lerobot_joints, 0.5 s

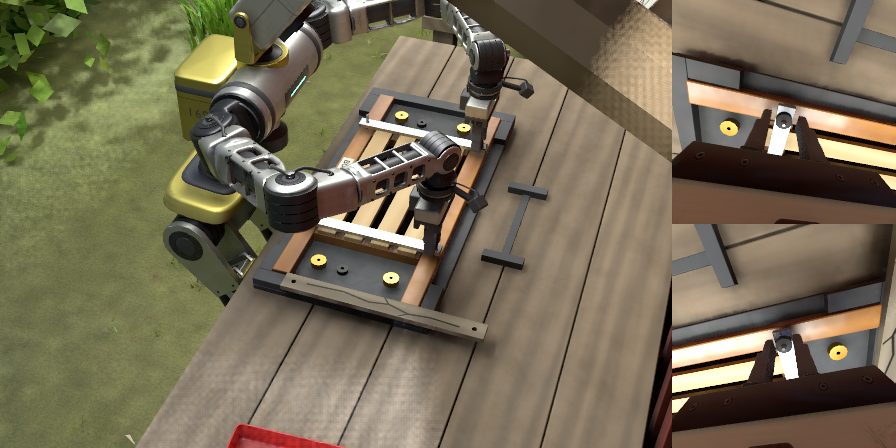R joints 108 42 -104 100 -77 85 -124, 451 -178 915, 0 0 -100, 0 -100 0, 26. L joints 97 40 -91 99 96 -93 59, 453 162 916, 0 0 -100, 0 -100 0, 35. Torso joints 322. Base. Camera 770 -1477 2130, -27 70 -66, 93 36 -1
{"right_j1.pos": 107.8, "right_j2.pos": 41.7, "right_j3.pos": -104.5, "right_j4.pos": 100.1, "right_j5.pos": -77.4, "right_j6.pos": 85.3, "right_j7.pos": -123.7, "right_grip.pos": 23, "left_j1.pos": 97.4, "left_j2.pos": 40.1, "left_j3.pos": -90.7, "left_j4.pos": 99.1, "left_j5.pos": 96.2, "left_j6.pos": -93.3, "left_j7.pos": 59.2, "left_grip.pos": 32, "t1.pos": 322.1, "forward.pos": 0.0, "left.pos": 0.0, "turn_left.pos": 0.0}

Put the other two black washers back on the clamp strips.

{"right_j1.pos": 108.9, "right_j2.pos": 42.0, "right_j3.pos": -103.7, "right_j4.pos": 100.0, "right_j5.pos": -76.4, "right_j6.pos": 86.8, "right_j7.pos": -123.9, "right_grip.pos": 36, "left_j1.pos": 98.4, "left_j2.pos": 40.3, "left_j3.pos": -89.9, "left_j4.pos": 99.1, "left_j5.pos": 97.2, "left_j6.pos": -94.7, "left_j7.pos": 59.1, "left_grip.pos": 36, "t1.pos": 322.1, "forward.pos": 0.0, "left.pos": 0.0, "turn_left.pos": 0.0}
